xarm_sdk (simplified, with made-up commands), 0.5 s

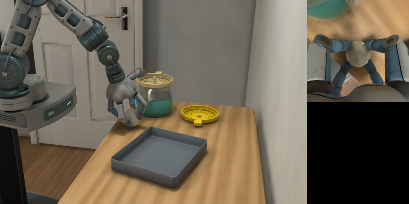R 443 91 40, 18 26 -95, 18 -96 -22, 46, tips 0 -32 156, 33 0 157, 0 33 157, -32 0 157. Camera 981 -1012 583, -35 86 -37, 92 38 1
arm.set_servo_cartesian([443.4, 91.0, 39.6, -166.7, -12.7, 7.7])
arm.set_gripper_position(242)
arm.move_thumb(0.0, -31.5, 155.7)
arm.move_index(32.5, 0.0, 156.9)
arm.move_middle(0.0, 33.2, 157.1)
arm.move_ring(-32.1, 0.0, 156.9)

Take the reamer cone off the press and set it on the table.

arm.set_servo_cartesian([444.4, 91.8, 27.2, -166.7, -12.7, 8.2])
arm.set_gripper_position(163)
arm.move_thumb(0.0, -8.6, 144.8)
arm.move_index(-6.4, 1.0, 133.9)
arm.move_middle(1.0, -5.9, 134.0)
arm.move_ring(6.0, 1.0, 134.8)
